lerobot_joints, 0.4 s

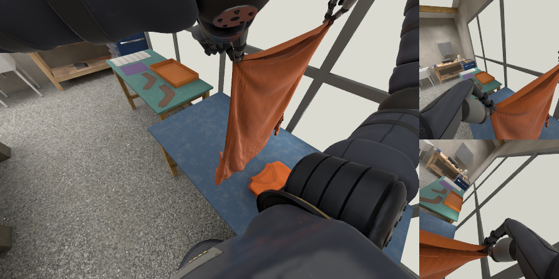R joints 152 93 -98 72 74 -80 -17, 399 -740 1522, 33 -23 -92, 90 -22 37, 0, tips 14 42 125, 23 49 125, 7 52 126, -10 43 56, -22 42 51. L joints 123 -10 -74 98 65 -78 115, 349 -279 1523, 13 -56 -82, -95 16 -26, 0, tips 12 -43 123, 22 -43 123, 7 -54 126, -10 -43 56, -22 -42 51. Torso joints 937. Base. Head -35 50. Camera 113 -45 1644, 53 -37 -77, -57 -82 0
{"right_j1.pos": 152.0, "right_j2.pos": 93.3, "right_j3.pos": -97.6, "right_j4.pos": 72.0, "right_j5.pos": 73.8, "right_j6.pos": -80.5, "right_j7.pos": -17.3, "right_grip.pos": 0, "right_thumb_x.pos": 13.9, "right_thumb_y.pos": 41.7, "right_thumb_z.pos": 124.7, "right_index_x.pos": 23.4, "right_index_y.pos": 48.9, "right_index_z.pos": 125.3, "right_middle_x.pos": 6.8, "right_middle_y.pos": 51.8, "right_middle_z.pos": 125.9, "right_ring_x.pos": -10.1, "right_ring_y.pos": 43.5, "right_ring_z.pos": 55.7, "right_little_x.pos": -21.9, "right_little_y.pos": 42.1, "right_little_z.pos": 50.6, "left_j1.pos": 123.4, "left_j2.pos": -9.9, "left_j3.pos": -74.3, "left_j4.pos": 97.9, "left_j5.pos": 65.2, "left_j6.pos": -78.4, "left_j7.pos": 115.2, "left_grip.pos": 0, "left_thumb_x.pos": 12.4, "left_thumb_y.pos": -43.1, "left_thumb_z.pos": 123.4, "left_index_x.pos": 21.8, "left_index_y.pos": -43.5, "left_index_z.pos": 123.2, "left_middle_x.pos": 7.2, "left_middle_y.pos": -54.4, "left_middle_z.pos": 125.7, "left_ring_x.pos": -10.4, "left_ring_y.pos": -42.6, "left_ring_z.pos": 55.9, "left_little_x.pos": -21.9, "left_little_y.pos": -41.8, "left_little_z.pos": 50.6, "t1.pos": 936.9, "forward.pos": 0.0, "left.pos": 0.0, "turn_left.pos": 0.0, "pan.pos": -35.0, "tilt.pos": 50.0}

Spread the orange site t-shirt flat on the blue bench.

{"right_j1.pos": 150.5, "right_j2.pos": 96.5, "right_j3.pos": -100.0, "right_j4.pos": 76.5, "right_j5.pos": 73.5, "right_j6.pos": -75.6, "right_j7.pos": -14.3, "right_grip.pos": 0, "right_thumb_x.pos": 19.1, "right_thumb_y.pos": 76.6, "right_thumb_z.pos": 106.3, "right_index_x.pos": 18.5, "right_index_y.pos": 32.8, "right_index_z.pos": 117.3, "right_middle_x.pos": 4.2, "right_middle_y.pos": 34.3, "right_middle_z.pos": 115.9, "right_ring_x.pos": -10.2, "right_ring_y.pos": 43.7, "right_ring_z.pos": 55.6, "right_little_x.pos": -21.3, "right_little_y.pos": 41.4, "right_little_z.pos": 51.0, "left_j1.pos": 125.8, "left_j2.pos": -7.4, "left_j3.pos": -80.9, "left_j4.pos": 100.9, "left_j5.pos": 65.2, "left_j6.pos": -71.7, "left_j7.pos": 119.4, "left_grip.pos": 0, "left_thumb_x.pos": 19.8, "left_thumb_y.pos": -75.2, "left_thumb_z.pos": 106.4, "left_index_x.pos": 18.4, "left_index_y.pos": -31.8, "left_index_z.pos": 117.6, "left_middle_x.pos": 5.2, "left_middle_y.pos": -37.3, "left_middle_z.pos": 116.6, "left_ring_x.pos": -10.6, "left_ring_y.pos": -42.8, "left_ring_z.pos": 55.8, "left_little_x.pos": -21.4, "left_little_y.pos": -41.7, "left_little_z.pos": 50.5, "t1.pos": 935.7, "forward.pos": 0.0, "left.pos": 0.0, "turn_left.pos": 0.0, "pan.pos": -35.0, "tilt.pos": 50.0}
